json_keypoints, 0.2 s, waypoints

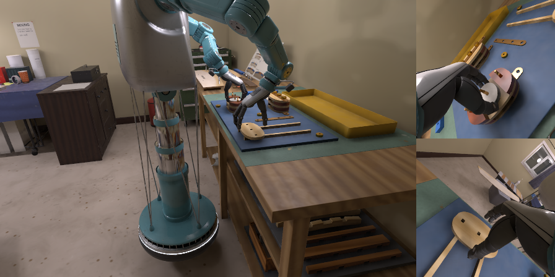R 243 -397 917, 0 0 -100, -98 21 0, 87, tips 15 -4 125, 21 98 126, 4 97 125. L 335 -84 922, 1 1 -100, -89 45 0, 49, tips 15 -13 124, 21 -77 126, 4 -78 126. Base. Camera -218 -1164 1266, 32 85 -41, 93 -37 -5
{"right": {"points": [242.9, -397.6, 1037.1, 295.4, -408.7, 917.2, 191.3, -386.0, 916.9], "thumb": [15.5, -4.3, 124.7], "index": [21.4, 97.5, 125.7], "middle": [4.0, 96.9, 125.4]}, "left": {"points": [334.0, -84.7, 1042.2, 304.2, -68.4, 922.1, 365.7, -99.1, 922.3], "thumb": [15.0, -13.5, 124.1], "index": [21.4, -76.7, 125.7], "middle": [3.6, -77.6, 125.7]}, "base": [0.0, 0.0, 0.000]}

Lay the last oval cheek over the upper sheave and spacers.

{"right": {"points": [242.9, -397.6, 1034.1, 295.4, -408.6, 914.3, 191.4, -386.1, 913.9], "thumb": [15.6, -4.2, 124.7], "index": [21.3, 97.7, 125.7], "middle": [4.1, 96.9, 125.3]}, "left": {"points": [334.1, -84.6, 1042.1, 310.9, -71.5, 922.1, 359.2, -95.7, 922.2], "thumb": [15.4, -30.4, 121.5], "index": [21.0, -66.6, 124.3], "middle": [3.9, -70.9, 124.3]}, "base": [0.0, 0.1, 0.000]}
